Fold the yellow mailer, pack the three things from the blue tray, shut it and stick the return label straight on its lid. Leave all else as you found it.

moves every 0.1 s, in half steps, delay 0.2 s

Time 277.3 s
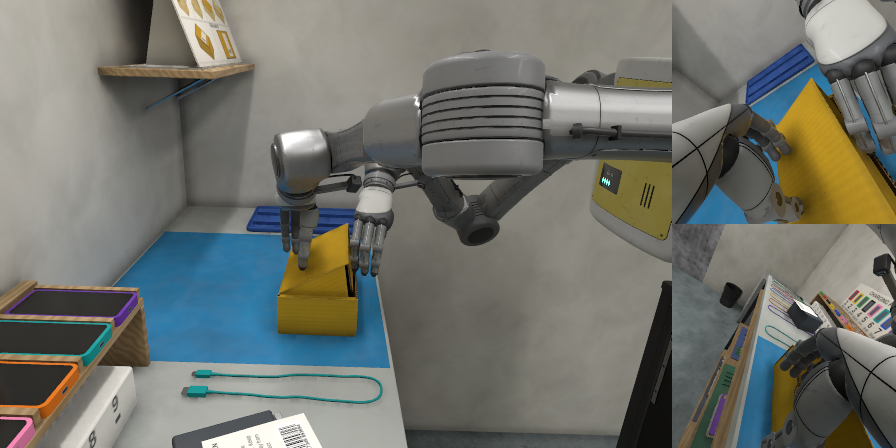C520 R522595462494598480475479405080t511503634i525599635m507599635r488600632e592597535 L488588453500600500515500401053t513484634i525415636m506414635r488414632e533512355

hold
L504506497
hold
R505496498 L505508498
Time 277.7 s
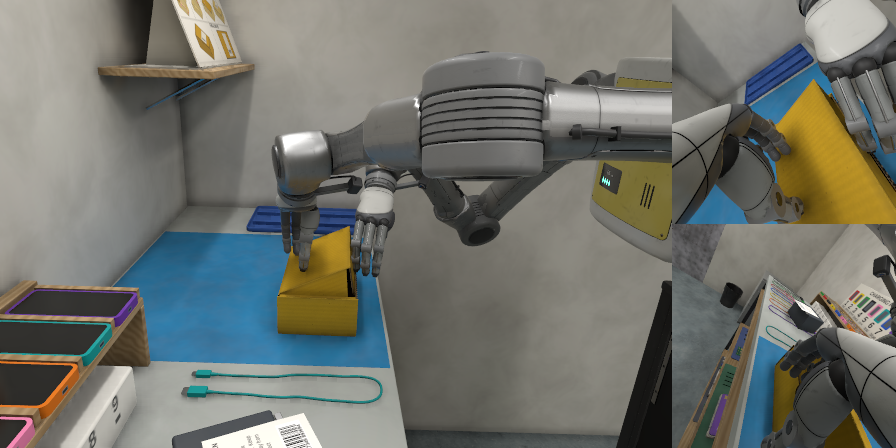C520 R523595462494598480475479405080t511503634i525599635m507599635r489599631e592597535 L489588453500600500515500401053t513484634i525415636m506414635r488414632e533512356

R512496499 L505510498500500500500
R519494498r499502500 L505510498
R523492499r500501500 L505508498i501498500
R523482499r501499500 L505508498
R516472499503500499500e488496498 L505510498i500499499
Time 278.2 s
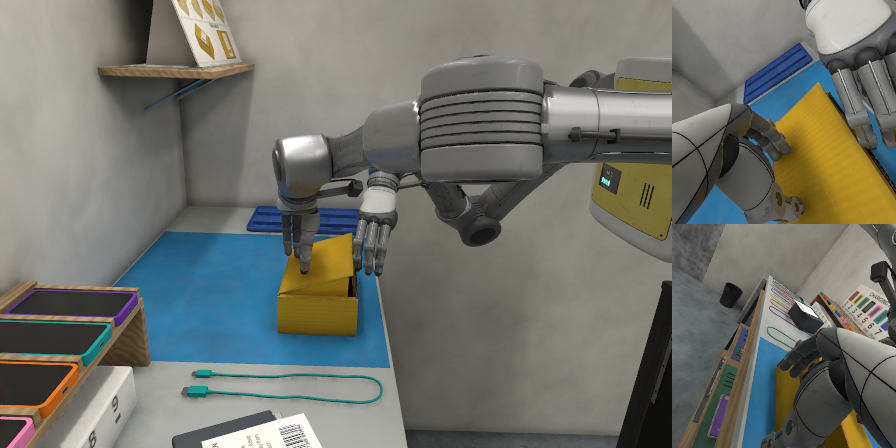C520 R525595462494598480475479406080t511503634i525599635m507599635r487601631e593597536 L489589453500600500515500401053t513484634i525415636m506414635r488414632e533513355

R502460496508500497500r501498500 L504512500t500501500
R487458495513502496500 L504512500
R466472496519502494500 L503510499
R452492497522500493500 L503508499i500501501
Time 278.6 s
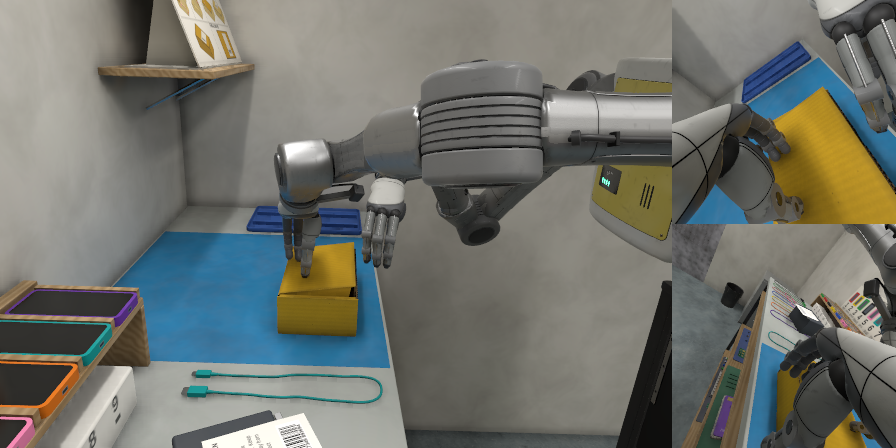C520 R527589462495598482474482405080t511503634i525599635m507599635r488600631e591596536 L489591453500600500515500401054t513484634i525414635m506414635r488414632e533514355

R456506498519500494500 L503506499
R470512498515500497500
R486508497
R498500499
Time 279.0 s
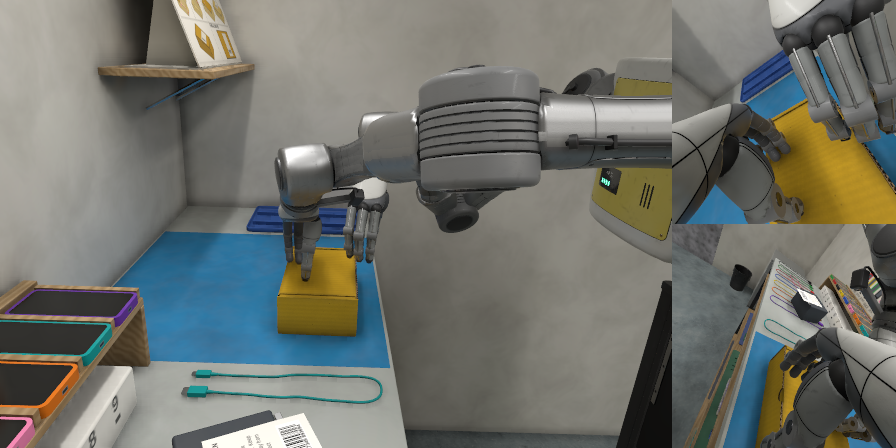C520 R519587462499600497473497404080t511503634i525599635m507599635r488600631e577588535 L490593453500600500515500401054t513485634i525414635m506415635r488414632e533515356

hold
hold
R469504477 L498488495t500498500i500502499m500501500r500502500
R442510461e460490455 L494470490t501495500i500506500m500505500r500506500e500482500
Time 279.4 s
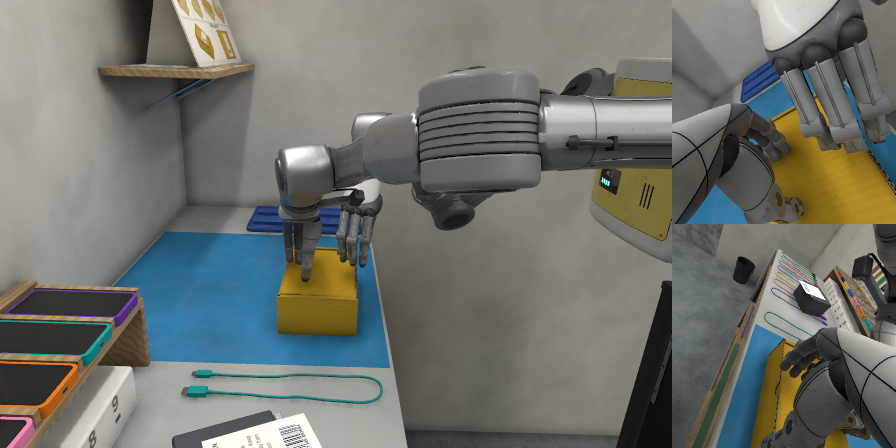C520 R517588463500600500473500404080t511503634i525599635m507599635r488600631e575587534 L490593453500600501515501401054t513485634i525414636m506415635r488414632e533515355

R456518468 L489448483t501492500i500508500m500508500r500509500
R486522488 L489438474501498503500t501496500i500504500m500505500r500506500
R503518499 L499444468503482511500t501496500i500505500m500505500r500505500
R506510501 L510458463507464517500t501497500m500504500
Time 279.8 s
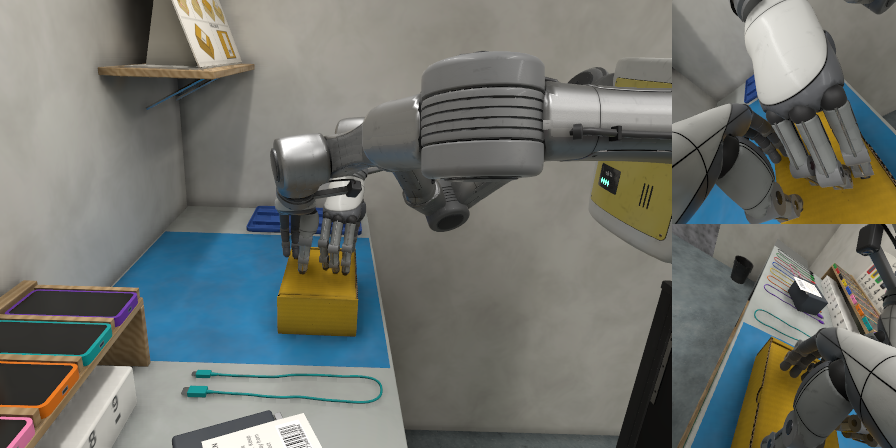C520 R508591457501600500473500404080t511503634i525599635m507599635r488600631e570586528 L488587451500600500515500401044t514480634i525420635m506419635r489419632e534511354

L521470450512456520500t501497500m500503500e532506413
R503504499 L529480427514456521500t500497500i500502500m500501500e546578382
Rm500499500 L528488407515454523500t501487497i499508498m500504499
R501492498 L530490382516446526500t500499500i500501500m500500501
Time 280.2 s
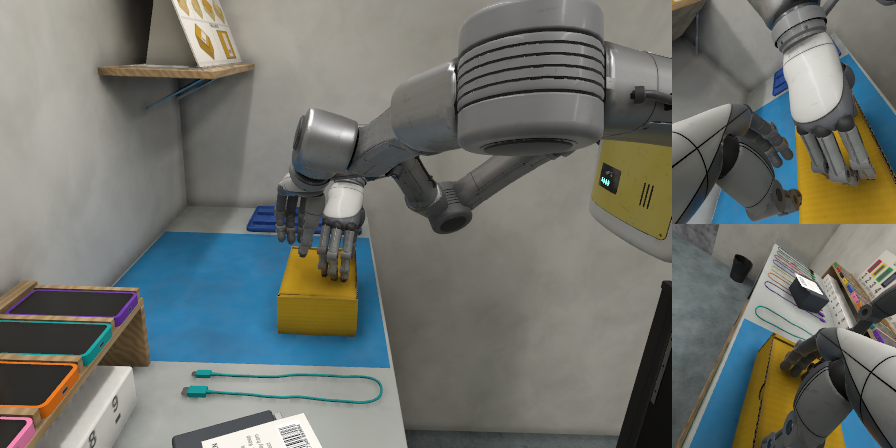C520 R509593457499600500473500404081t511503634i525599635m506600635r488600631e572587528 L488577443488599504536507407035t514476634i525425635m506425635r489424632e539505340

R503474499 L537490359516438531500i500498501m500499501
R493456517500502500500 L543492344516434533500i501496501m500498500
R477442549500508500500 L542498346518430534500e611582411
R464444574500510500500 L541506352518430534500e604570435
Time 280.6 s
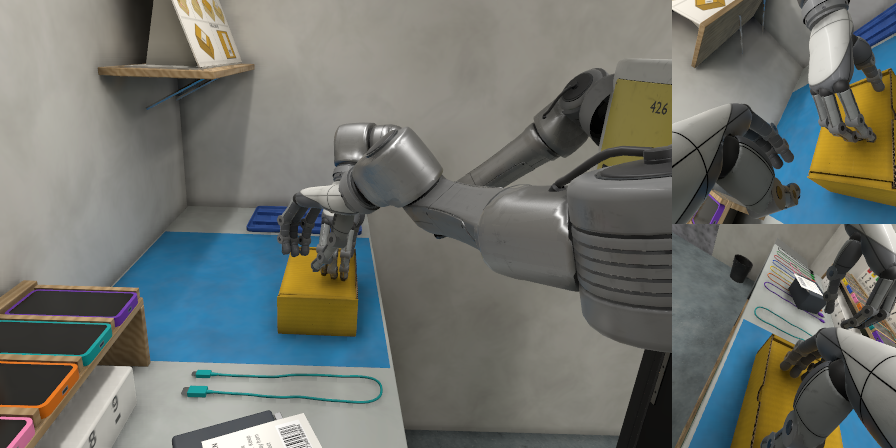C520 R508592457500600500473500404080t511503634i525599635m507599635r488600631e571586528 L494574418467594506566527429029t515472634i525427635m506426636r489424632e555527313

R454456584500510500500 L540510349516430535500e604568448
R445466584500508500500 L541512348516428535500e595560461
R441474584500508500500 L538514357516428535500e575558478
R452484565502506501500 L530518382515430532500e544568502
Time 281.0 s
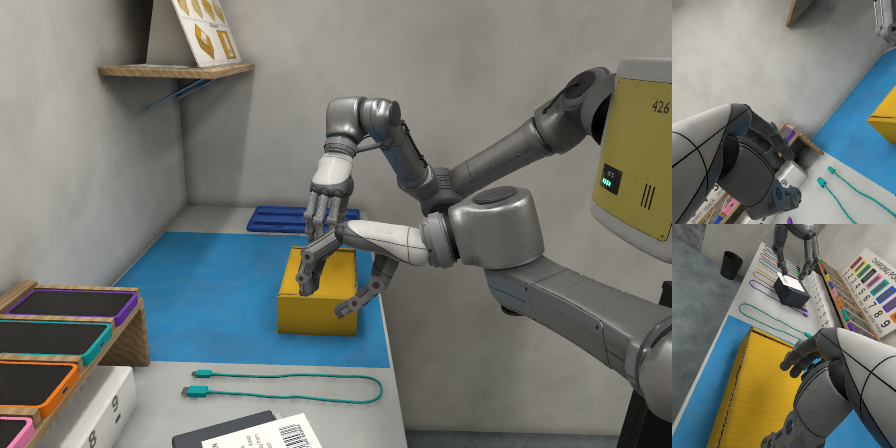C520 R501581471499600500467500406080t511503634i525599635m507599635r488600631e567579535 L501574385444583496580554474032t515474634i525425635m506425635r489424632e580542297

R479494532 L516524416514436530500
R495496509 L504556453510452521500
L491606478502476510500e504574536
L488608492e505550525
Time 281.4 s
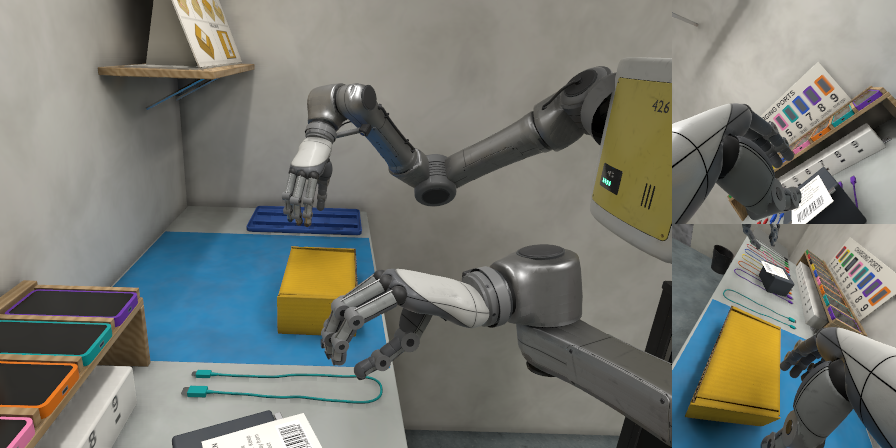C520 R491577483500600500464500407080t511503634i525599635m506599635r488600631e564573539 L507576359432569476567572520032t515474634i525425635m506425635r489424632e592555295

L496558498
hold
hold
hold
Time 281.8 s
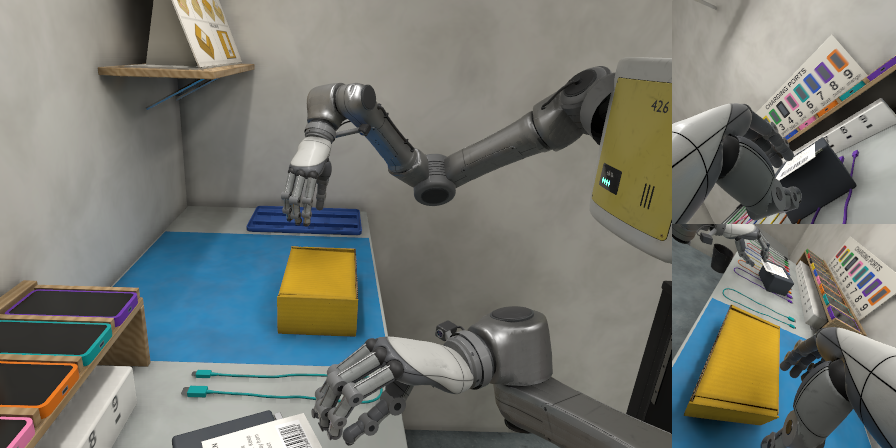C520 R491577483499600500464500407080t511503634i525599635m506599635r488600631e564572539 L505594355432567469561575528032t515474634i525425635m506425635r489424632e593566300

hold
hold
R502500501
L501498503
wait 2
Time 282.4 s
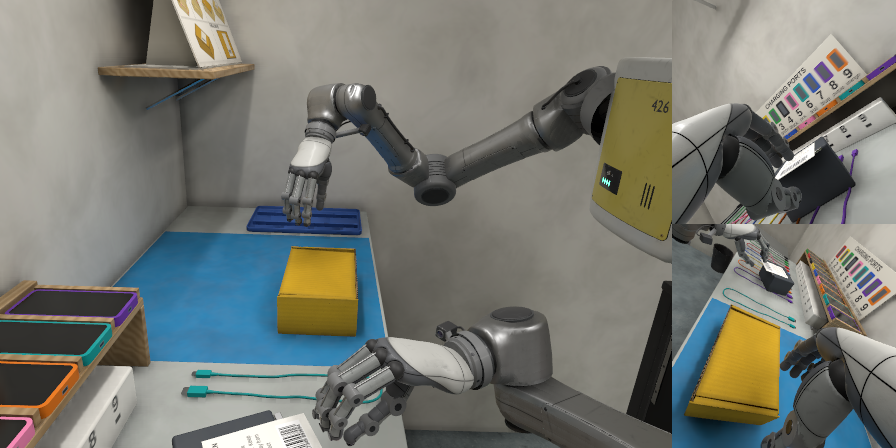C520 R491577484499600500464500407080t511503634i525599635m506599635r488600631e564573539 L505594355432567469561574528032t515474634i525425635m506425635r489424632e593566300

hold
R501498512t501505500i500496500m500497500r500496500 L485500490t501496500i500504500m500503500r500505500
R501498521t501508500i500492500m500493500r500492500 L467502481t501495500i500505500m500504500r500506500
R501498523t502510500i500490500m500490500r500490500 L459504479500502500500i500505500m500504500r500506500
R502498522t502510500i500489500m500489500r500489500 L462502482t501496500i500506500m500504500r500506500
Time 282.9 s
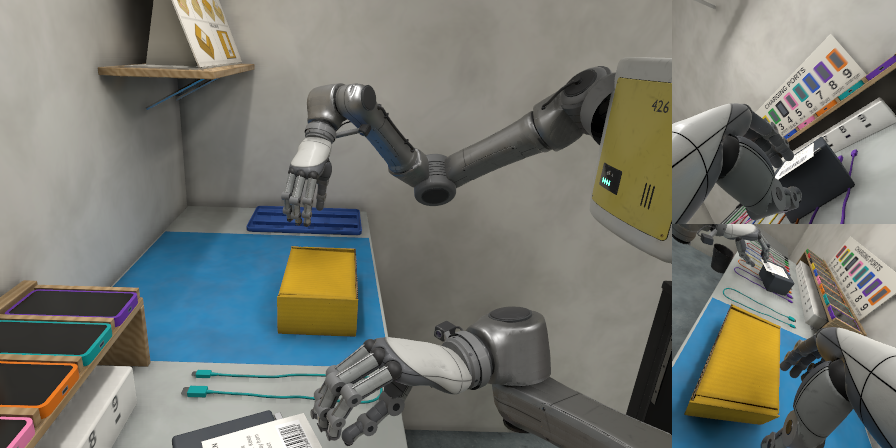C520 R491577484499600500464500407078t511504634i525598635m506598635r488599631e565572540 L503595355432567469561574527031t515473634i525426636m506426635r489425632e593566300

R502498514t502511500i500490500m500489500r500489500 L479500489i500505500m500504500r500506500
Rt502510501i500489500m500489500r500489500 L496496495t500497500i500506500m500504500r500506499
Rt501509501i500489500m500490500r500490500 Lt500497500i500506500m500504500r500506499e494494499
Rt501509500i500495500m500495500r500495500 L504494502t501496500i500506500m500504500r500506500
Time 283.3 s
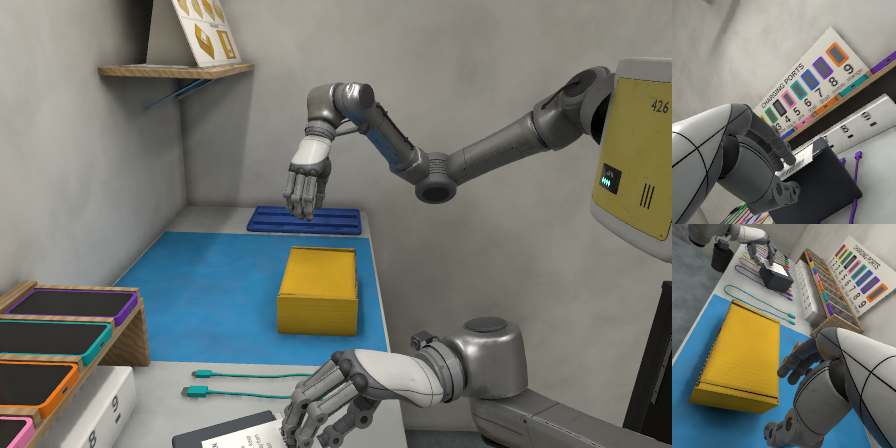C520 R491577488499600500464500407052t513517634i525585635m506585635r488585631e566572542 L496596351432567470561574527019t516467634i525434636m506431635r489434632e591564300

Rt501503500i500496500m500495500r500496500 L505492503i499506499m500504500
Rt501504500i500497500m500496500r500497500 Lt501496500i499503499m500504500r500505500
Rt500505498i499496499m500498499 L504494502t501496500i500500499m500504500
Rt500501500i500499500m500499500r500499500 L504494502t501496500m500505500
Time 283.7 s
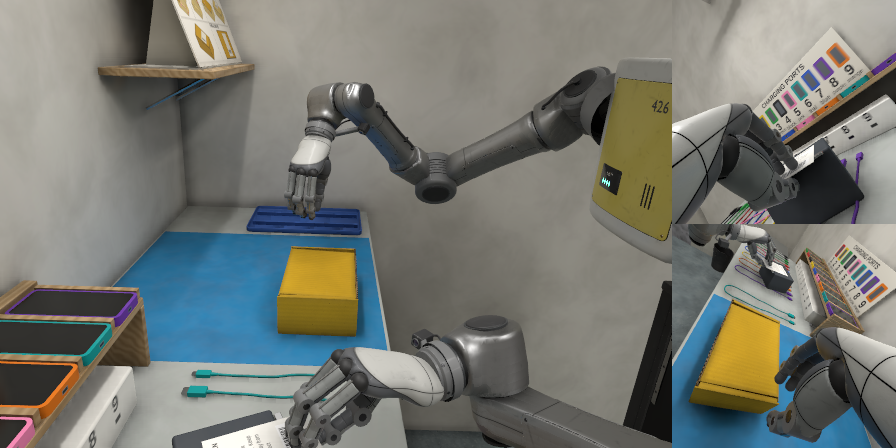C520 R491577488499600500464500407032t515527634i525575635m506575635r488576631e566572542 L496595351432567470561574527009t516464634i525440636m506436635r489441632e591563300

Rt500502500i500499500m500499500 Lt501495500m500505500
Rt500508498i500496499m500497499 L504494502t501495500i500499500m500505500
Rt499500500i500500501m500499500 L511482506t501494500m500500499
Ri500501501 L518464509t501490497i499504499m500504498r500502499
